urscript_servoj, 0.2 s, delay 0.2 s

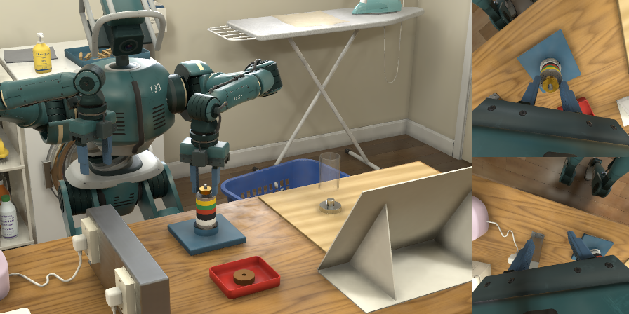R joints 121 47 -94 107 -65 102 -149, 401 -198 205, 0 -1 -100, -50 87 -1, 66. L joints 110 15 -100 76 111 -91 16, 502 39 134, -1 1 -100, 69 73 0, 39. Torso joints 257. Base. Camera 2027 -637 902, -83 41 -38, 45 90 0
servoj([2.1071, 0.8287, -1.6449, 1.8618, -1.1319, 1.7767, -2.5981]) # right
rq_move(101) # right
servoj([1.9276, 0.2547, -1.7536, 1.3308, 1.9336, -1.5811, 0.2848]) # left
rq_move(165) # left
set_torso([0.257])
set_base([0.000, 0.000, 0.0000])

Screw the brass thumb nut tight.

servoj([2.1079, 0.8278, -1.6443, 1.8598, -1.1309, 1.7780, -2.5985]) # right
servoj([1.9912, 0.2432, -1.8499, 1.3314, 2.0168, -1.5214, 1.1524]) # left
